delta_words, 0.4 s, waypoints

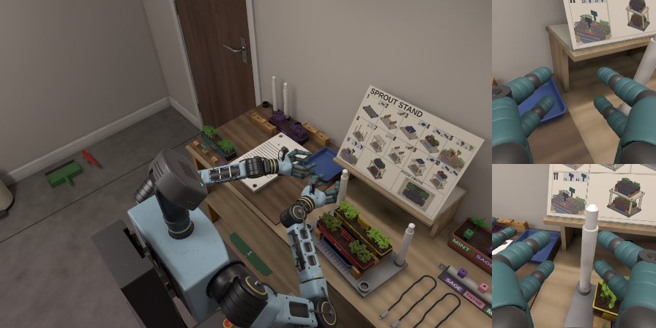R 192 1034 922, 63 20 75, 77 0 -64, 47, tips 19 -32 130, 19 31 131, -19 31 131, -19 -31 131. L 141 1063 1066, 96 19 23, 23 1 -97, 46, tips 19 31 131, 19 -31 131, -19 -31 131, -19 31 131. Base. Camera 1254, -7 70 71, 100 10 0

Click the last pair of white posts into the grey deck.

R away 1 tipaway 0 close 1t500500500i500500500m500500500r500500500 L away 1 tipaway 0 close 1t500500500i500500500m500500500r500500500 B527606499
